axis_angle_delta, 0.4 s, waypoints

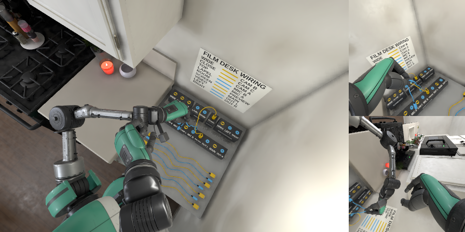R 406 134 583, 70 24 -67, -32 95 1, 10, tips 15 29 125, 15 65 125, 6 44 74, -10 40 66, -21 39 60. L 591 131 353, 31 -34 -89, -94 1 -34, 0, tips 9 -42 125, 17 -46 124, 6 -45 63, -10 -43 56, -22 -42 51. Base. Camera 355 17 1028, 29 22 -93, 77 -63 8

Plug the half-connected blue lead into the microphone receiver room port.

right position: 0.0 0.0 0.0; gripper: 1.0; thumb: 0.0 0.0 0.0; index: -0.1 0.0 0.0; middle: 0.0 0.0 -0.1; ring: 0.0 0.0 0.0; little: 0.0 0.0 0.0
left position: 7.7 -5.8 -0.1; rotation: -0.41 -0.89 -0.21 6.3; thumb: 0.8 -2.1 -0.8; index: 0.3 1.5 -0.8; middle: 0.0 0.0 0.0; ring: 0.0 0.0 0.0; little: 0.0 0.0 0.0
base: 0.0 0.0 0.0
